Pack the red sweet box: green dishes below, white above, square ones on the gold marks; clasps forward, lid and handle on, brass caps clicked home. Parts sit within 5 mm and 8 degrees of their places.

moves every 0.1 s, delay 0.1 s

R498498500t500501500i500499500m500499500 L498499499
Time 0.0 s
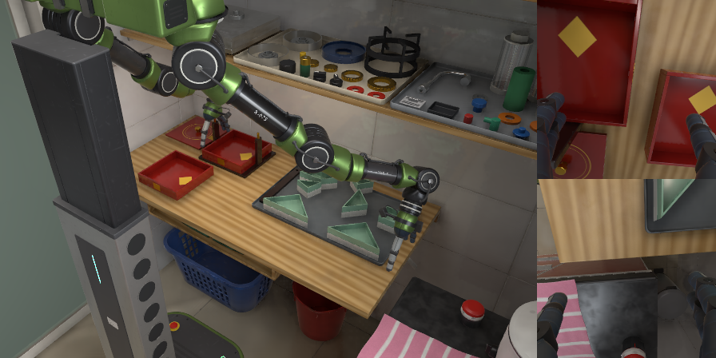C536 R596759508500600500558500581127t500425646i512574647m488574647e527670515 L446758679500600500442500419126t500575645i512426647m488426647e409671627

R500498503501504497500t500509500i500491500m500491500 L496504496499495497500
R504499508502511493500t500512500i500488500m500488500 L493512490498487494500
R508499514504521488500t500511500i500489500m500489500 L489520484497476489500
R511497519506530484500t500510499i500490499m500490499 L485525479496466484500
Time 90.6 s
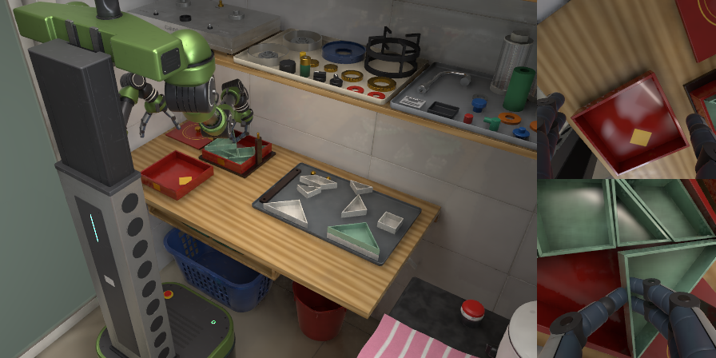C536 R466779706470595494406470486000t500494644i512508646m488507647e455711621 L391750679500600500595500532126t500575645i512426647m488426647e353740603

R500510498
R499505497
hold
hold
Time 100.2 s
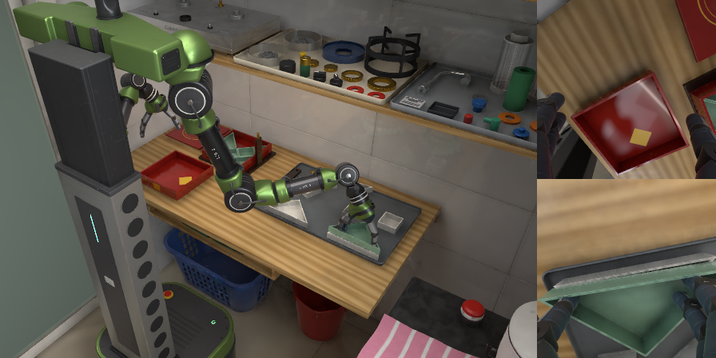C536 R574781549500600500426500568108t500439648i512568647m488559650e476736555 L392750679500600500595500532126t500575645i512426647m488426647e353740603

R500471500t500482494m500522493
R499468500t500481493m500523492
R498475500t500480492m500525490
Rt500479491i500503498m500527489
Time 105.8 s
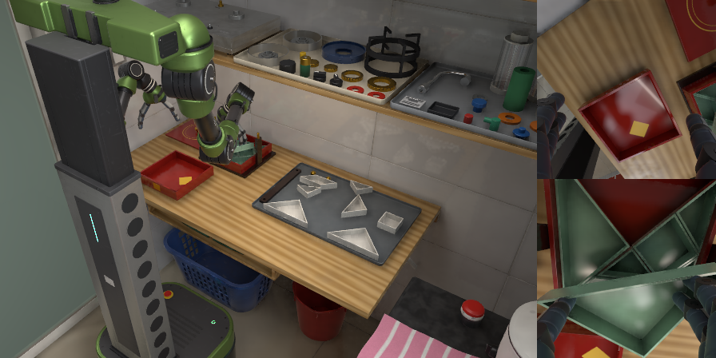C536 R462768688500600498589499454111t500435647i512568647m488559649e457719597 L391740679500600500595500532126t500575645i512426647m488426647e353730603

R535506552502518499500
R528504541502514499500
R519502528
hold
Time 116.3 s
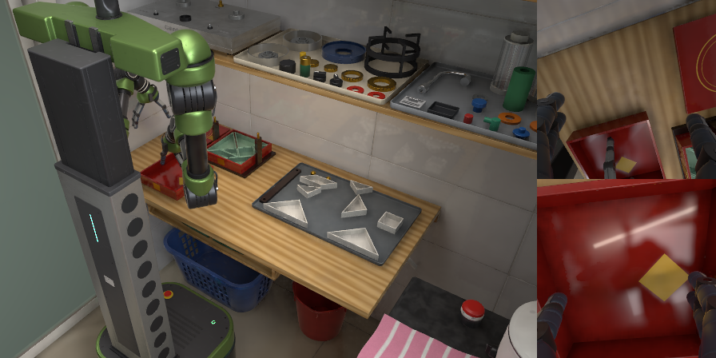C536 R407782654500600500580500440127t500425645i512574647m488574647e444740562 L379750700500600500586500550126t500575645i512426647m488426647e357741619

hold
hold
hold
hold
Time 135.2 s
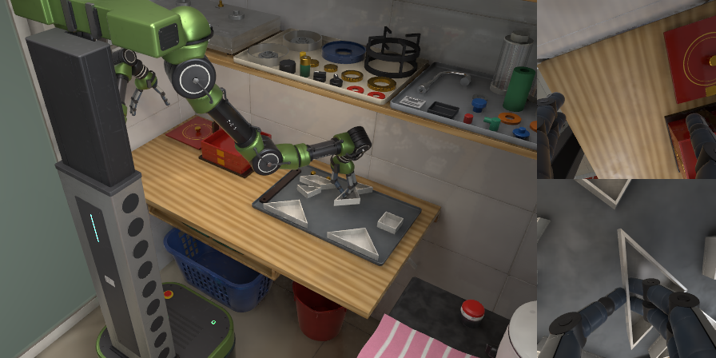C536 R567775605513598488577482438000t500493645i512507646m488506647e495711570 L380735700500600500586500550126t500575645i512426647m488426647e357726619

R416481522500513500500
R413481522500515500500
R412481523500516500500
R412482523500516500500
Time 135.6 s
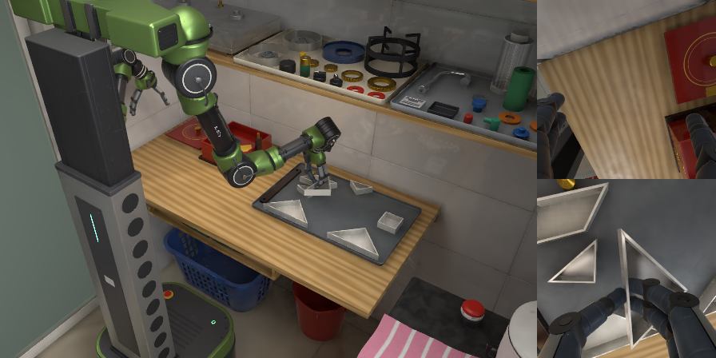C536 R542769612512598486567482428000t500493645i512507646m488506647e474721566 L379735700500600500586500550126t500575645i512426647m488426647e357726619

R413481523500516501500
R413482524501516501500
R413482525501517501500
R414483529501517500500
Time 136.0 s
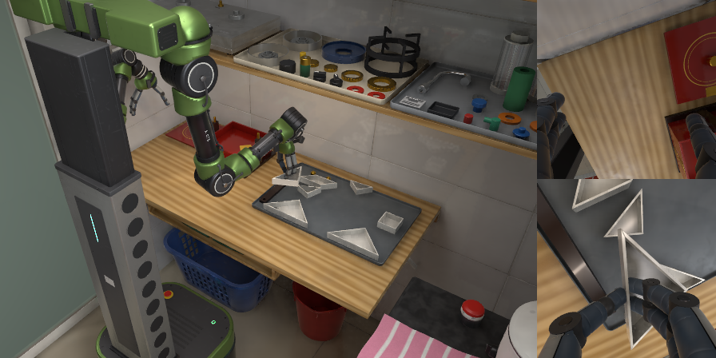C536 R514763621510598484553481417000t500493645i512507646m488506647e457725560 L379735700500600500586500550126t500575645i512426647m488426647e357726619

R417485533500517500500
R420487540500516501500
R424490548501516501500
R429493556501515501500
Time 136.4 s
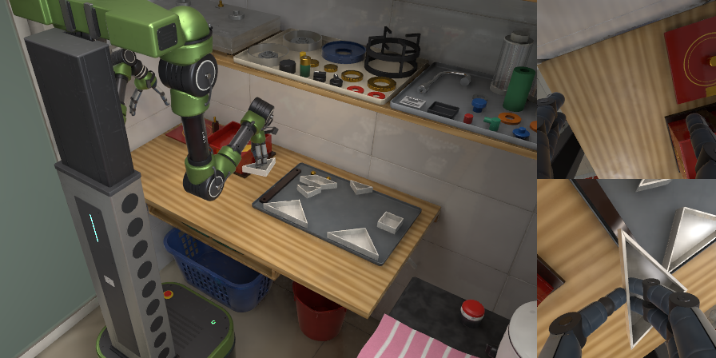C536 R489759632507598482537481409000t500493645i512507646m488506647e449726555 L379735700500600500586500550126t500575645i512426647m488426647e357726619

R435496564501515500500
R446500571501514500500
R458503576501512500500
R475505575501509501500t500523487m500479488
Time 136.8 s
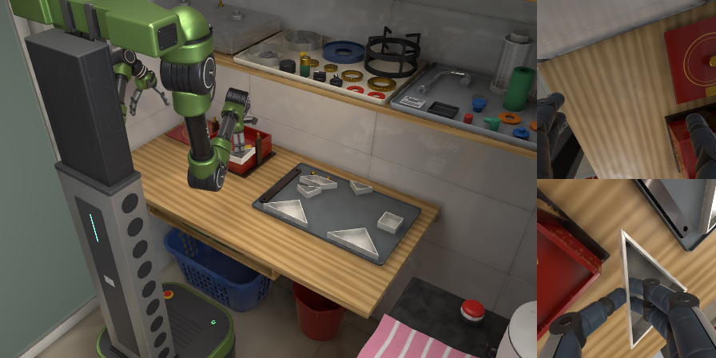C536 R469758653505598481522481404000t500493645i512507646m488506647e450725564 L379735700500600500586500550126t500575645i512426647m488426647e357726619

R491507570
R504507557
R510506544
R510504527
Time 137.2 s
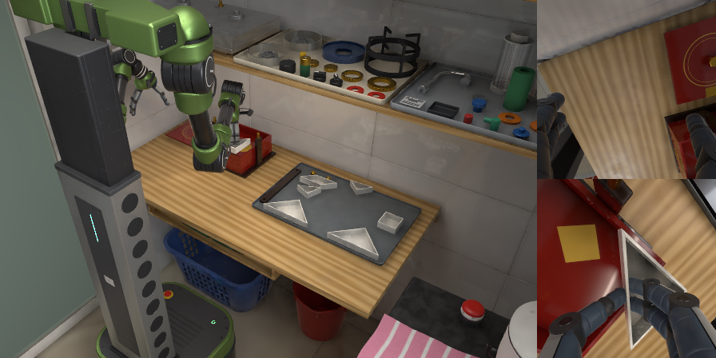C536 R466760674502598481516481403000t500493645i512507646m488506647e452721583 L379735700500600500586500550126t500575645i512426647m488426647e357726619

hold
hold
R502499501
hold
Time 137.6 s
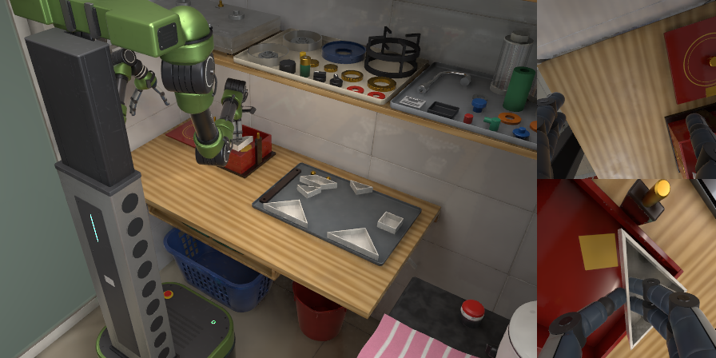C536 R468761679502598482516481403000t500493645i512507646m488506647e454719589 L379735700500600500586500550126t500575645i512426647m488426647e357726619

hold
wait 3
R501500498
Rt500522487i500480489
hold
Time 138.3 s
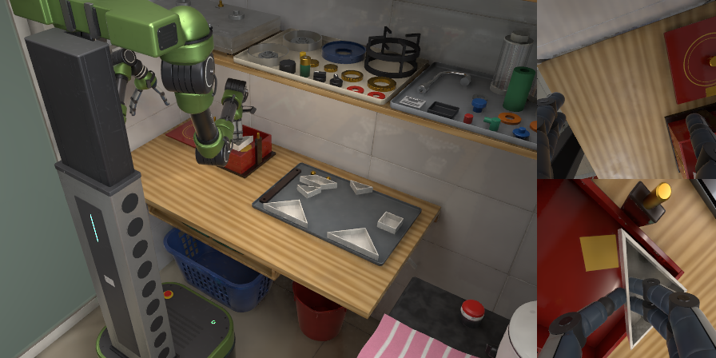C536 R469761679503598482516482403000t500493645i512507646m488506647e454718589 L379735700500600500586500550126t500575645i512426647m488426647e357726619

hold
hold
R502501495501500499500
R503504492501500498500
R503510491
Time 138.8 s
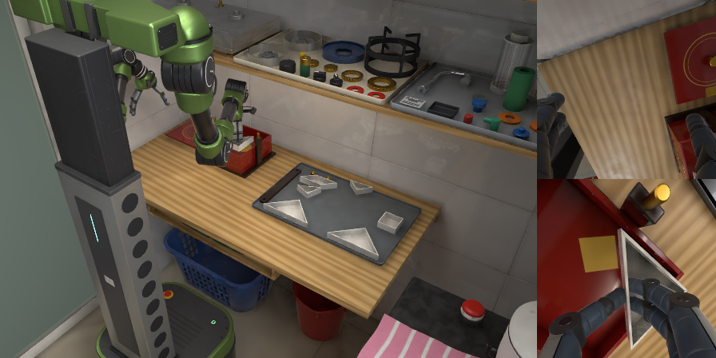C536 R469762679503598482516482403000t500493645i512507646m488506647e454719588 L379735700500600500586500550126t500575645i512426647m488426647e357726619

R502516494
R501520496
R500522498
R500520499
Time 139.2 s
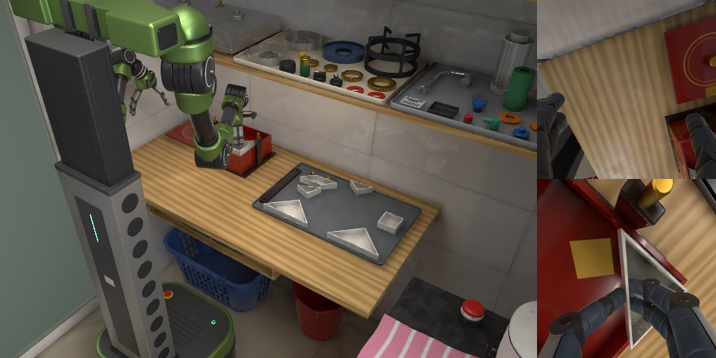C536 R470767677504598482516482403000t500493645i512507646m488506647e453720586 L379735700500600500586500550126t500575645i512426647m488426647e357726619

R500516499
R500511496
R501506494
hold
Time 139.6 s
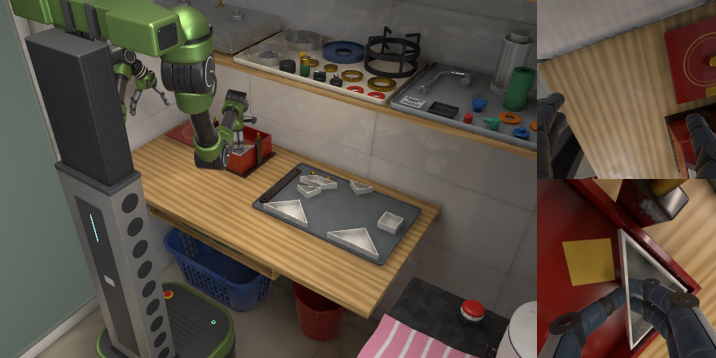C536 R470772677504598482516482403000t500493645i512507646m488506647e453720585 L379735700500600500586500550126t500575645i512426647m488426647e357726619

hold
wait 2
Rt500517492i500485492m500484492
Rt500506498i500495498m500494498
R500499498t500499500i500501500m500501500
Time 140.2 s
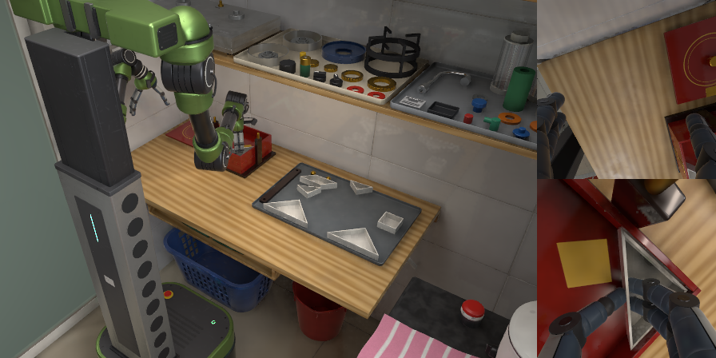C536 R470773676504598483516482403000t500492645i512507646m488506647e453720584 L379735700500600500586500550126t500575645i512426647m488426647e357726619

Rt500498500i500502500m500502500
Rt500497499i500503499m500503499
Rt500496499i500504499m500504499
Rt500493500i500506500m500507500
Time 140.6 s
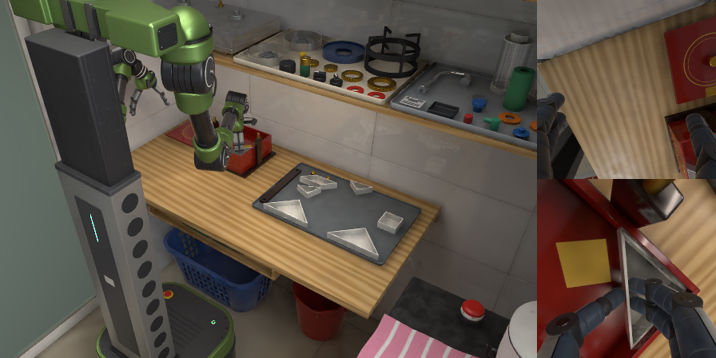C536 R470773676504598483516482403003t500489645i512510646m488509647e453720584 L379735700500600500586500550126t500575645i512426647m488426647e357726619

Rt500495501
hold
Rm500502500
R500498499t500499500
R500487499
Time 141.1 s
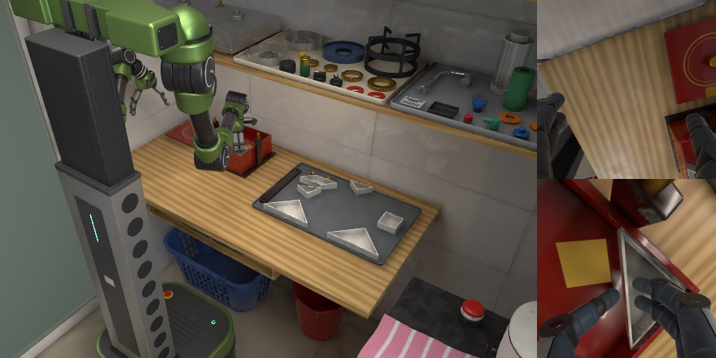C536 R470773676504598483516482403015t500484645i512515646m488515647e453720584 L379735700500600500586500550126t500575645i512426647m488426647e357726619

R502474498
R510459490500504500500
R521450481500508500500
R535450470500512500500
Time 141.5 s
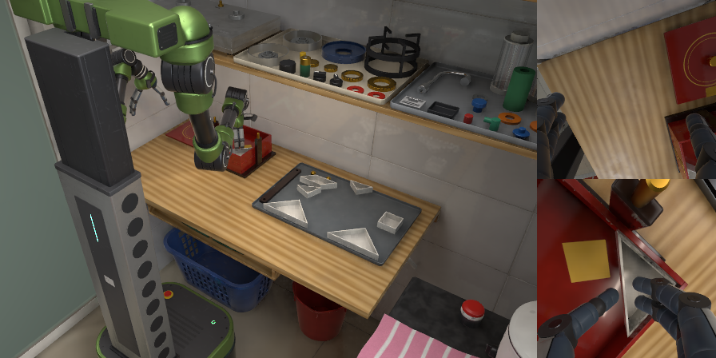C536 R471766675504598483515482403016t500483645i512515646m488516647e453720584 L379735700500600500586500550126t500575645i512426647m488426647e357726619

R547455462500515500500
R559467459500518500500
R568478460499520501500
R574493466499521501500
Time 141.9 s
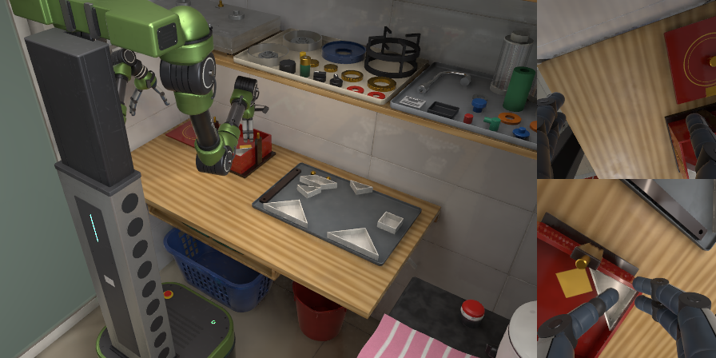C536 R483752665502599483501483401016t500483645i512515646m488516647e456722580 L379735700500600500586500550126t500575645i512426647m488426647e357726619

R577505474499521500500
R577519482500521500500
R577528488500521500500
R576535490500521500500
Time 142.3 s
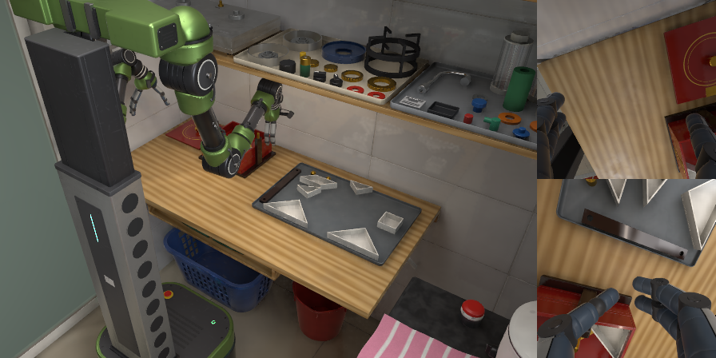C536 R507752656496598483478482404016t500483645i512515646m488516647e462721578 L379735700500600500586500550126t500575645i512426647m488426647e357726619

R575537491500521499500
R572538488500520499500
R569537486500518499500
R563533483501516499500
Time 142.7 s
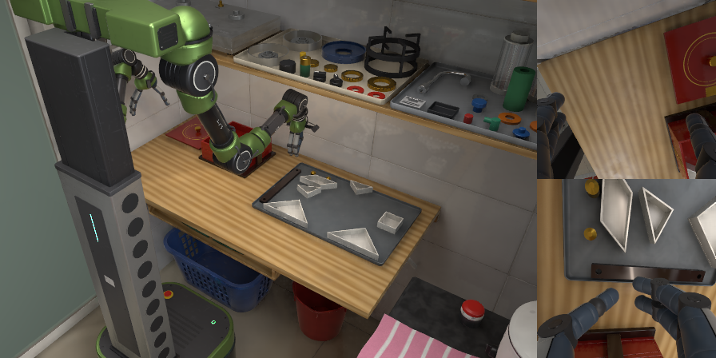C536 R527762653492598483460482410016t500483645i512515646m488516647e471718581 L379735700500600500586500550126t500575645i512426647m488426647e357726619

R555528482501513499500
R544523483501510499500
R533518485501507499500
R521511489
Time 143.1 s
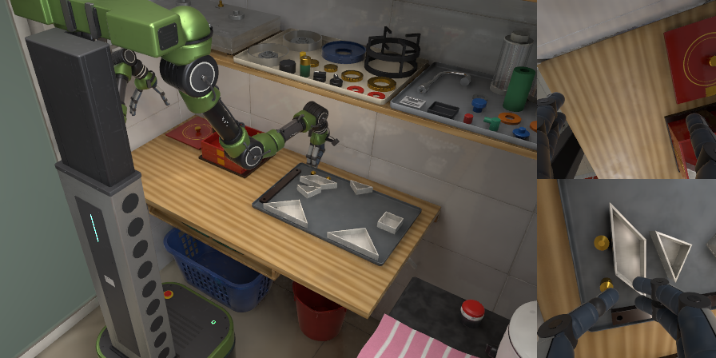C536 R548773647489598485444482419016t500483645i512515646m488516647e480715582 L379735700500600500586500550126t500575645i512426647m488426647e357726619

hold
hold
hold
hold
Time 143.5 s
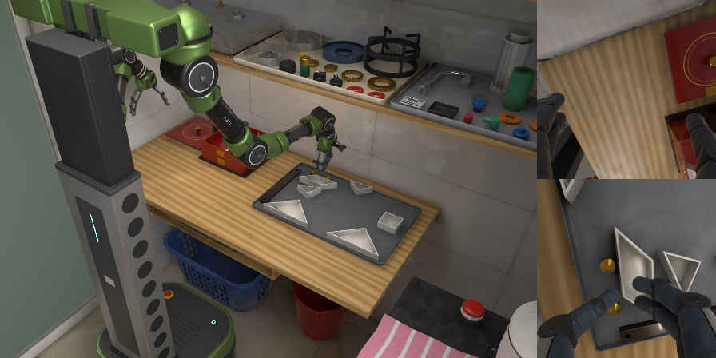C536 R554776644489598486441483421016t500483645i512515646m488516647e483713582 L379735700500600500586500550126t500575645i512426647m488426647e357726619

hold
hold
R499499500
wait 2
R499511500
R499523500
R499532499
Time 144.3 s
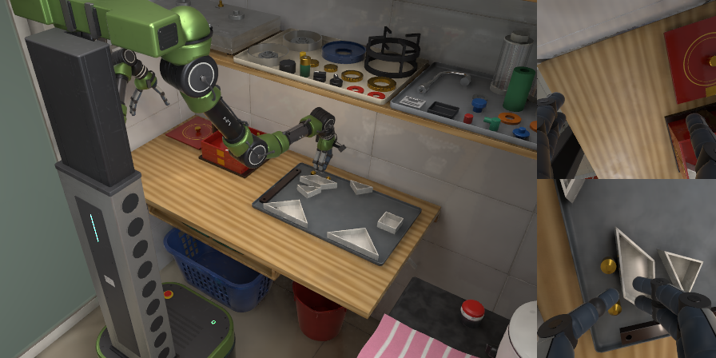C536 R554776644489599486441483421016t500483645i512515646m488516647e483713582 L379735700500600500586500550126t500575645i512426647m488426647e357726619

R499531499
R499522499
hold
hold
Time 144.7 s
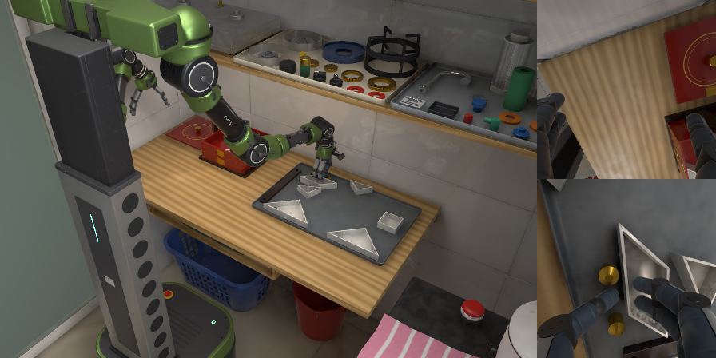C536 R554787644489598486441482421016t500483645i512515646m488516647e484713583 L379735700500600500586500550126t500575645i512426647m488426647e357726619

R499501499
hold
hold
Rt500504500i500497500m500495500
Rt500505500i500496500
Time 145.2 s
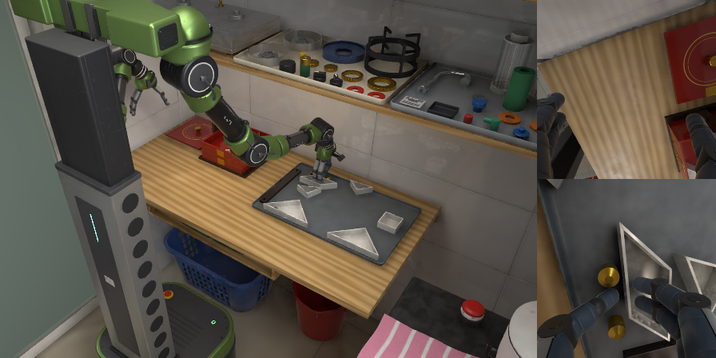C536 R554787644489598486441483421016t500483645i512515646m488516647e484713583 L379735700500600500586500550126t500575645i512426647m488426647e357726619

Rm500495500
Rt500505500i500496500m500494500
Rt500505500i500496500m500495500
Rt500505500i500496500m500494500
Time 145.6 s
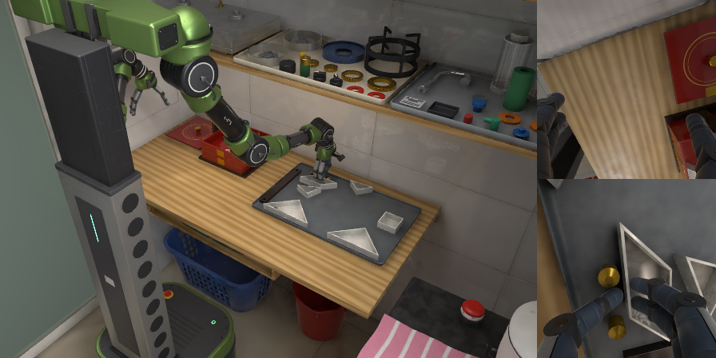C536 R554787644489598486441483421006t500488645i512511646m488510647e484713583 L379735700500600500586500550126t500575645i512426647m488426647e357726619

Rt500505500i500496500
Rt500499500i500496500m500499499
Rt500506497i500497498m500494497
Rt500515492i500490495m500487494
Rt500524486i500484491m500480490
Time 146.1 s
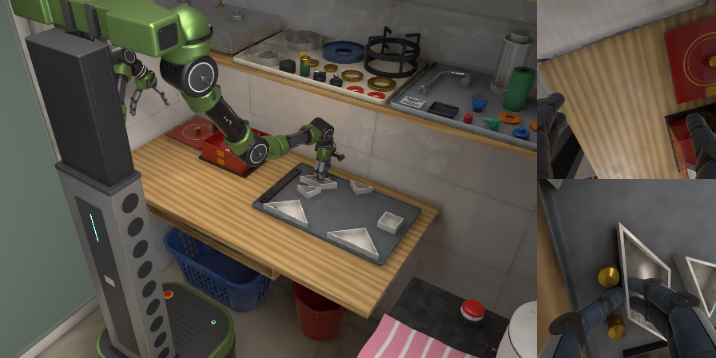C536 R554787644489599486441483421000t500490646i512508647m488508647e484713583 L379735700500600500586500550126t500575645i512426647m488426647e357726619

Rt500525485i500481490m500479489
R499497499
R499489499
R499479499
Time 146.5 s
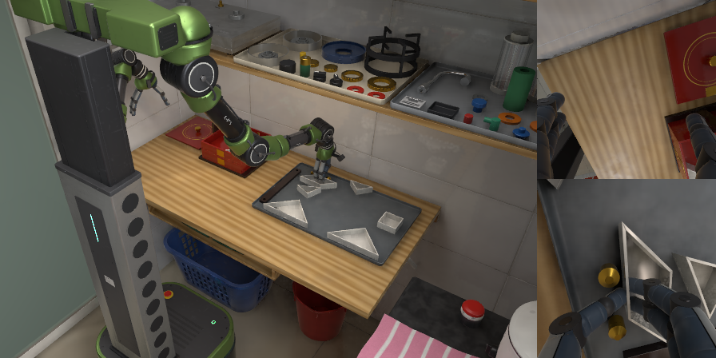C536 R554787644489598486441483421000t500493644i512507646m488507647e484713583 L379735700500600500586500550126t500575645i512426647m488426647e357726619

R499471499
R500468500
R500476500
R500485500
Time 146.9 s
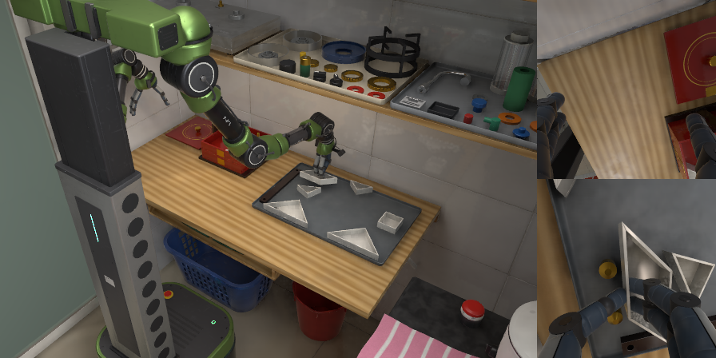C536 R554780644490599487441483421000t500493644i512507646m488507647e483714582 L379735700500600500586500550126t500575645i512426647m488426647e357726619

hold
hold
hold
R499499499
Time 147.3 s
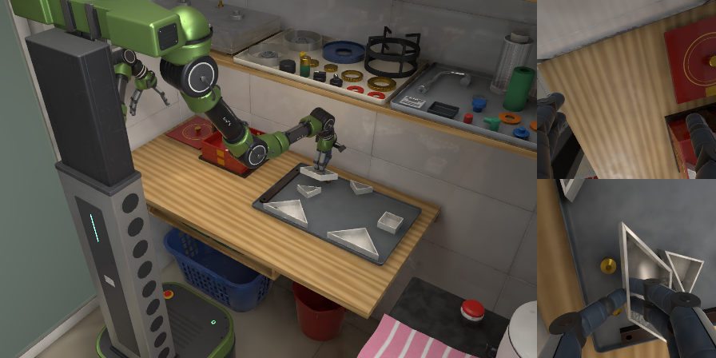C536 R554777644489599486441483421000t500493644i512507646m488507647e483714582 L379735700500600500586500550126t500575645i512426647m488426647e357726619

R498499499499499500500
R492496500499491500500
R484493502500482500500t500523487
R474489504500469500500
R466487505500460500500
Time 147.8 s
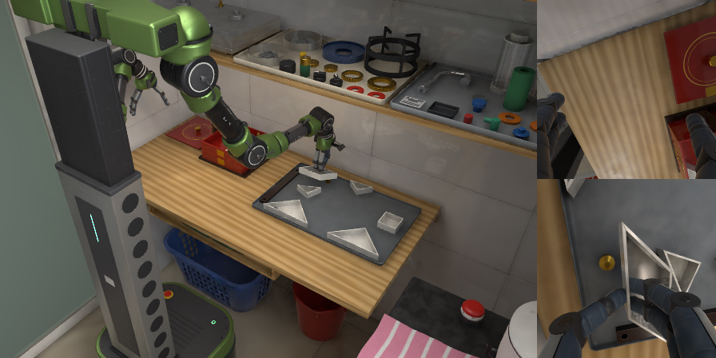C536 R552776644490598485447482417000t500493644i512507646m488507647e482714582 L379735700500600500586500550126t500575645i512426647m488426647e357726619

R461485506500452500500
R460485507500448500500
R460485507500446501500
R462485506500445501500
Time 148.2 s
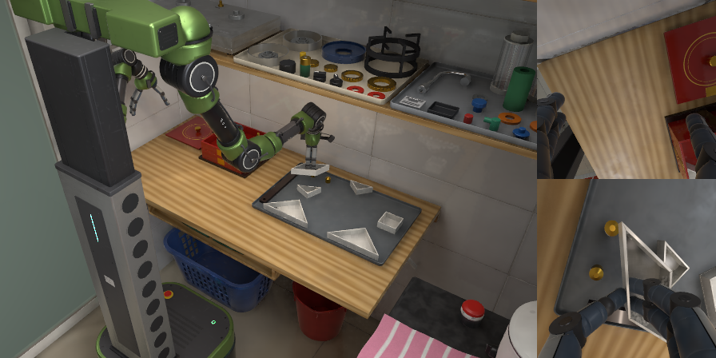C536 R541772646499598482491482402000t500493644i512507646m488507647e477717580 L379735700500600500586500550126t500575645i512426647m488426647e357726619

R463485506500444501500
R464486505500444501500
R465486506500445501500
R466486508501445500500
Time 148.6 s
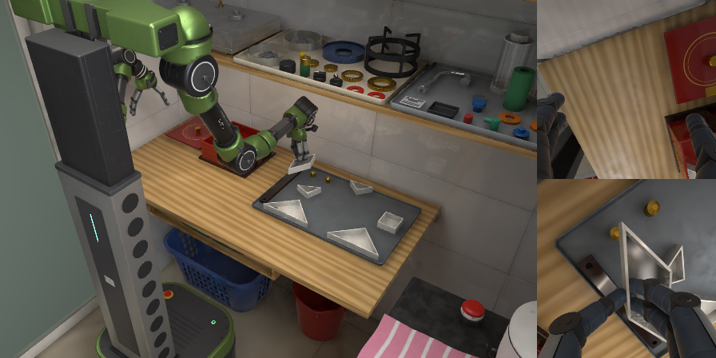C536 R530767649510598484548482414000t500493644i512507646m488507647e473718580 L379735700500600500586500550126t500575645i512426647m488426647e357726619

R470486515504446497500
R474486522507446494500
R479485532510448489500
R482484540513449486500
